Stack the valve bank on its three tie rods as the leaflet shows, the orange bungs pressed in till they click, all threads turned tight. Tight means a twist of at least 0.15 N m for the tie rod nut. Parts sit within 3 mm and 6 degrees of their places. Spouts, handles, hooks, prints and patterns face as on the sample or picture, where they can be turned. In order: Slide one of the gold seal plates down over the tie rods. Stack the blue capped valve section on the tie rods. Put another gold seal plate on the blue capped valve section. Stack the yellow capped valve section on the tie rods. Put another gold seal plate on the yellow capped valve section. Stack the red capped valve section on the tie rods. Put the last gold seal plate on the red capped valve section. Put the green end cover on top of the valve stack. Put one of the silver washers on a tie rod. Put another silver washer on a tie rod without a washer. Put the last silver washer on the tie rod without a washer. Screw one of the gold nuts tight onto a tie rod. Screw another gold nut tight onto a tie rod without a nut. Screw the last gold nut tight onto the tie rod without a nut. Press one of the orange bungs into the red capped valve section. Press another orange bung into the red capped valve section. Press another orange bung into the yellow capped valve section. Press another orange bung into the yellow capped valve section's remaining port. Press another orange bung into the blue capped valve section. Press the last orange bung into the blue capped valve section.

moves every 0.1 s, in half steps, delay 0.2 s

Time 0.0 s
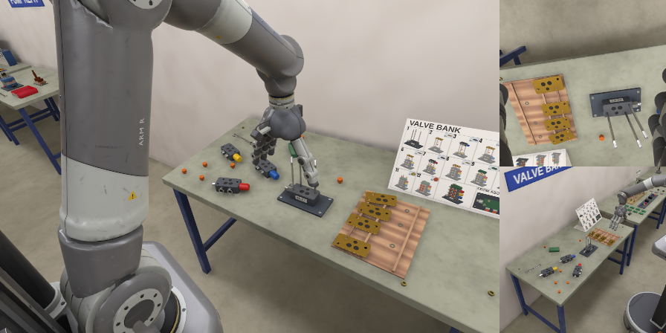C536 R511618410500600500435500576152t500408676i530590678m500590678r470590678e465500337

hold
Ri500503499r500503499
Ri500513494r500513494
Ri500520490r500520490
Ri500528483r500528483
Ri500521485r500521485
Ri500511491r500511491
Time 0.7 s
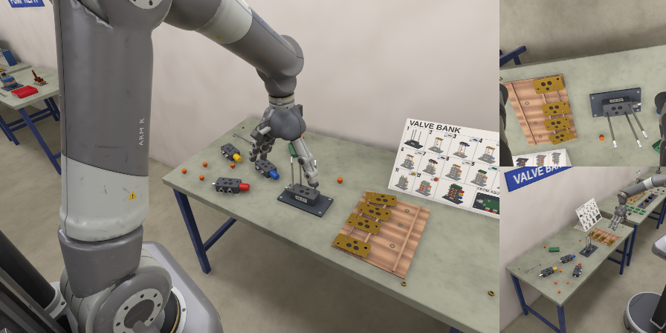C536 R511618410500600500435500576152t500408676i530606671m500590678r470606671e465500337

Ri500505496r500505496
hold
Ri500505496r500505496
Ri500505496r500505496 B501500504
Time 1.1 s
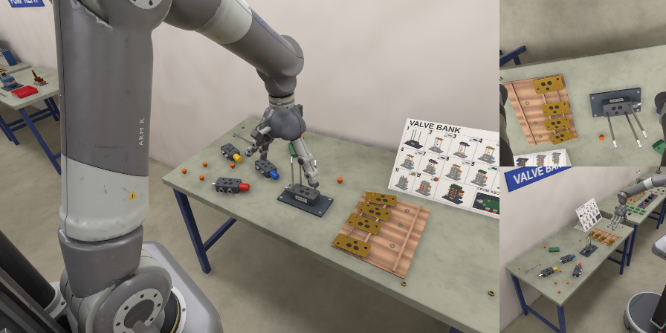C536 R511618410500600500435500576152t500407676i530619662m500590678r470619662e465500337

B504500513
B507500526
Ri500502498r500502498 B511500539
R498500502 B514501549
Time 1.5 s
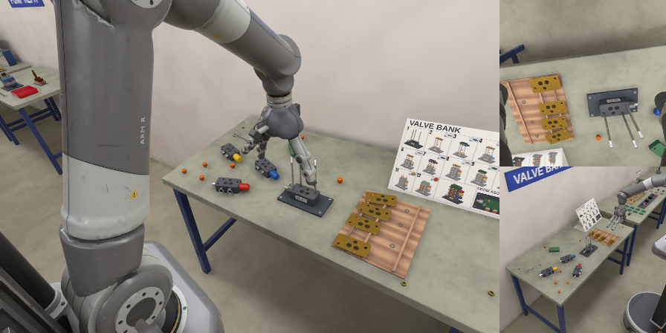C536 R509618412500600500433500574152t500407676i530623659m500590678r470623659e465500338

R498500502 B516501559
R498500502i500503497r500503497 B518501565
B520501570
B521501574
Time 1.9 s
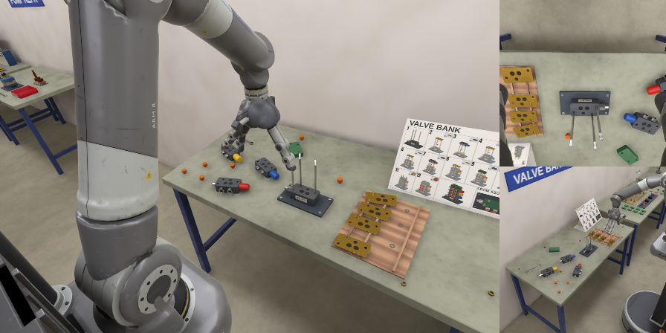C536 R494618428500600500422500562152t500407676i530622659m500590678r470622659e463500347

B521502575
R498500500 B520502573
B519501567
B518501560
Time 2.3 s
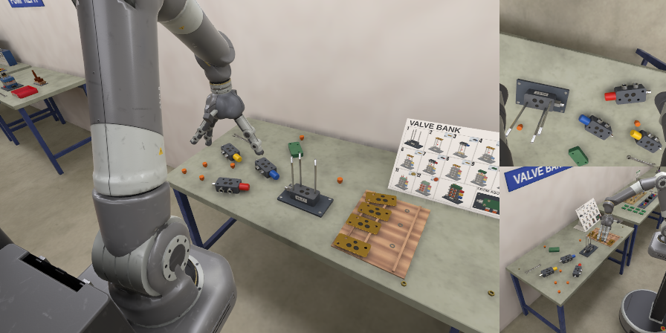C536 R469618446500600500410500543152t500407676i530622659m500590678r470622659e458500360

B515501554
R502500500 B512501545
B509501533
R502498498 B506500521
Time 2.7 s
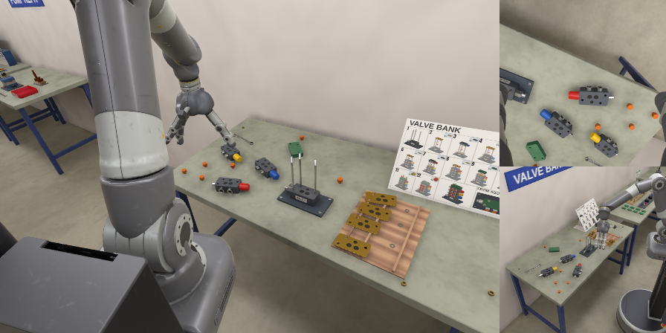C536 R447618456500600500403500526152t500407676i530622659m500590678r470622659e451500370

B503500508
R504500498 B507500498
B517500492
B529500487
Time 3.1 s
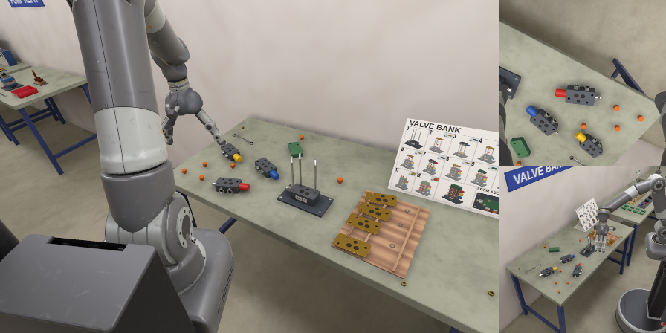C536 R440618458500600500402500521152t500407676i530622659m500590678r470622659e449500373

B540500481
B549499477
R504500502 B556499474
R504500502 B560499473
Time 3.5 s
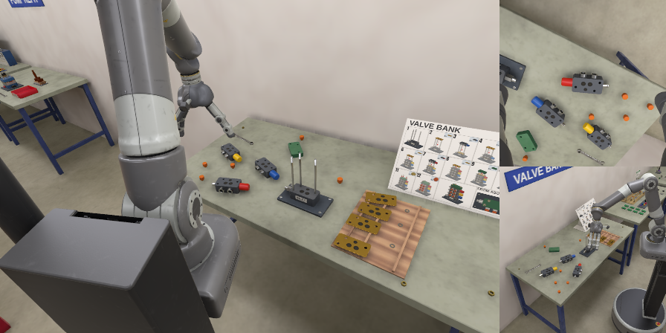C536 R449618472500600500403500525152t500407676i530622659m500590678r470622659e453500384

B563498472
B563498471
B561499475
B556499477
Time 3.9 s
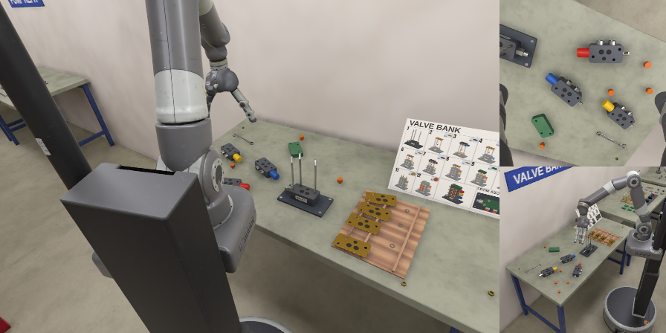C536 R469618498500600500406500533152t500407676i530622659m500590678r470622659e465500408

B549499478
B540499482
R498498496 B530499487
B518500492
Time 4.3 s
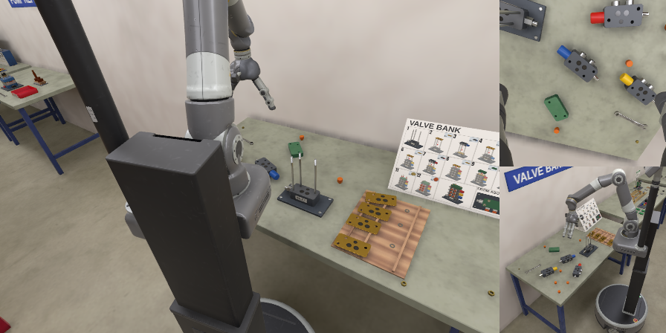C536 R487618519500600500408500540152t500407676i530622659m500590678r470622659e477500431

B507500498
hold
hold
hold
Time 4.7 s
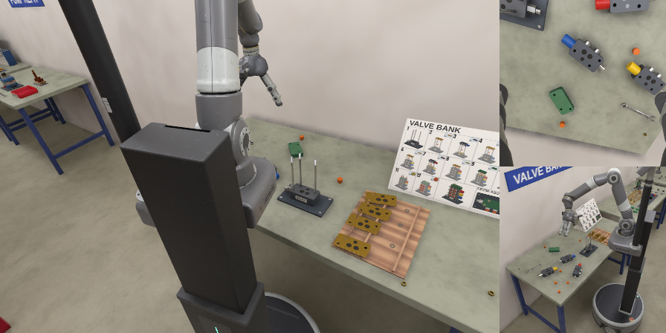C536 R493618524500600500409500542152t500407676i530622659m500590678r470622659e482500439

hold
hold
hold
hold
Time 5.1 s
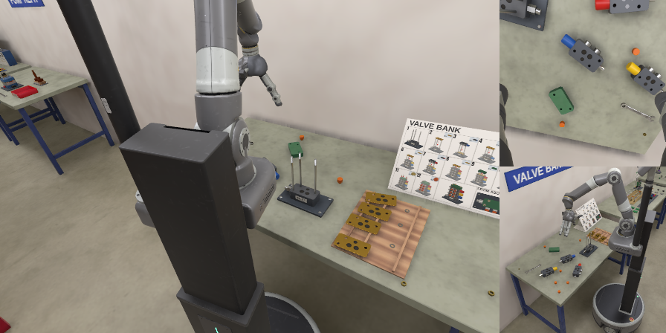C536 R493618524500600500409500542152t500407676i530622659m500590678r470622659e482500439

hold
R510504498t500505500i500503498m500495500r500503498
R522512496500502500500t500512500m500488500
R548528485500506498500t500511500m500489500
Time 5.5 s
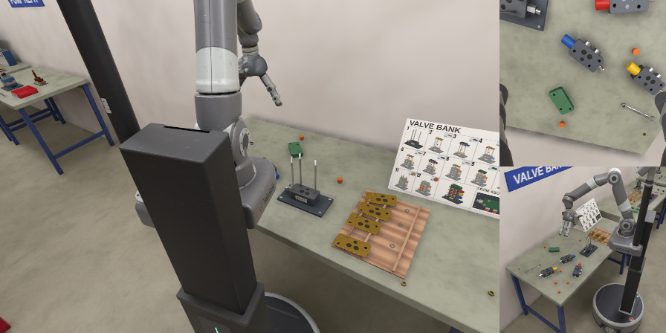C536 R493618524500600500409500541152t500408676i530622659m500590678r470622659e482500439

R572544471498512494500t500510499m500490499
R585556461498522490500t500508499m500489499
R591560456498532486500t500507500m500489500
R591560456498538484500t500506500m500488500
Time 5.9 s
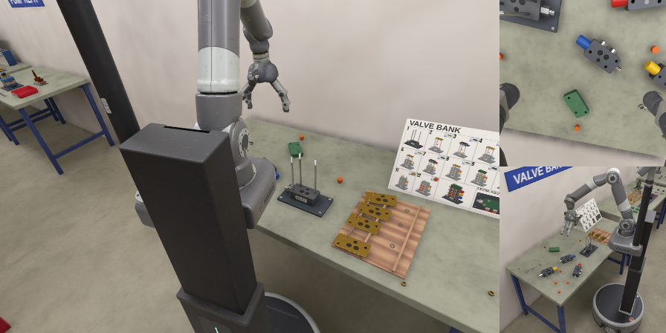C536 R505626519503600499412503548131t500421676i530624657m500575678r470624657e484501440

R589562456498540482500t500507500m500487500
R589562454500540482500t500507500m500488500
R589562452502540480500t500508499m500488500
R589562452504540478500t500508499m500488500
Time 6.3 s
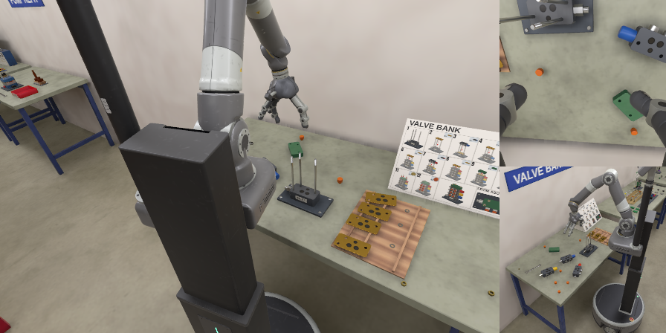C536 R526640509514599494431513571108t500429676i530625657m500560678r470625657e488504445

R587564454504538478500t500509500m500488500
R587564454506538478500t500509500m500488500
R587564454506538478500t500510500m500488500
R587564454508538478500t500510500m500489500
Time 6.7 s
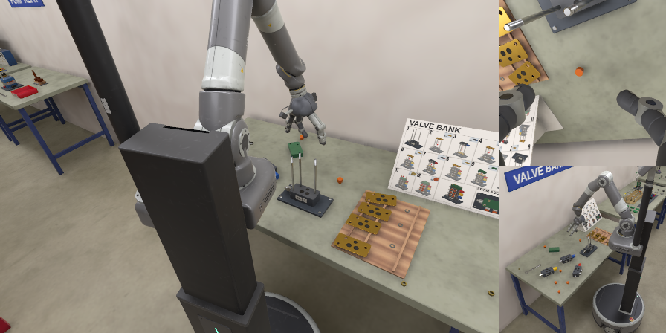C536 R546654499526596490458520589085t500438676i530625657m500546678r470625657e492509454

R587564454510538478500t500510500m500495500
R587564454510536476500t500512500m500496500
R587566452512536476500t500512500
R585566455514536476500t500512500
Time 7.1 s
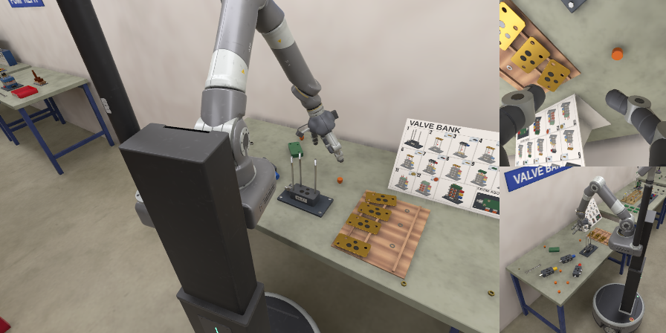C536 R565668488537592486489519598063t500449676i530625657m500535678r470625657e494520467

R587568454514534476500t500503500
R585570457514532476500t500506499i500497502m500487497r500497502
R583572457514530476500t500504500i500501500m500499500r500501500
R579572459512524480500t500505500
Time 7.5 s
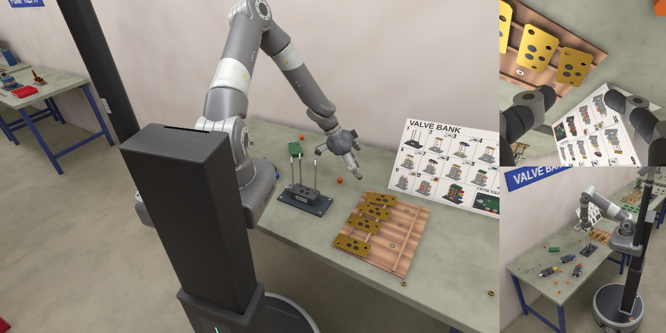C536 R585683478548586482519509598050t500459676i530624657m500533678r470624657e496538482

R573570463510516486500t500504500i500502499r500502499
R550556475506508492500
R526536488
R508516498m500501500
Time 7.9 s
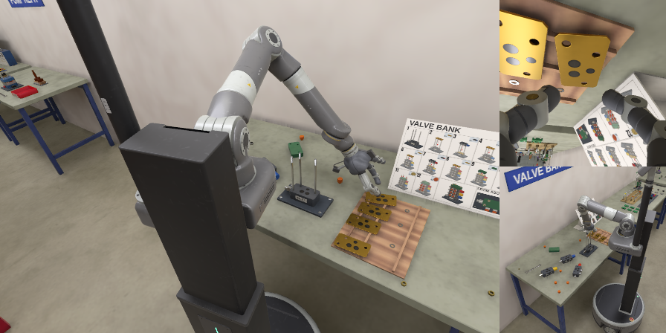C536 R602698468555581480536499593044t500464676i530626656m500532678r470626656e503562492

hold
hold
hold
hold
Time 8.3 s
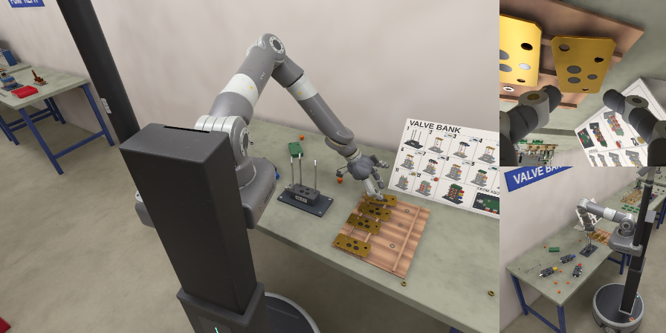C536 R603702468556581480536498593044t500465676i530625657m500532678r470625657e505568493

R498504500
R496508502498502500500
R496510502
R498510502498500500500
R500510500
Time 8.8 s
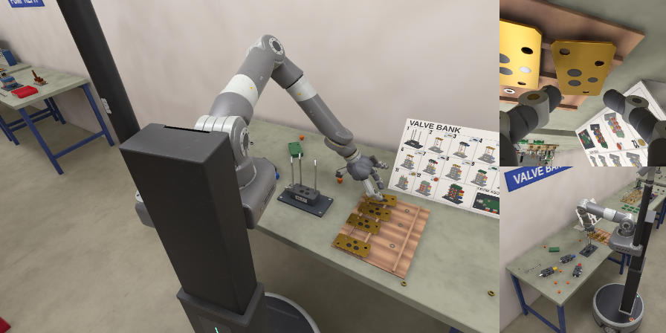C536 R603703468556580479537499593044t500465676i530625657m500532678r470625657e505569493

R500510500
R500508500
R500506500
R500506498
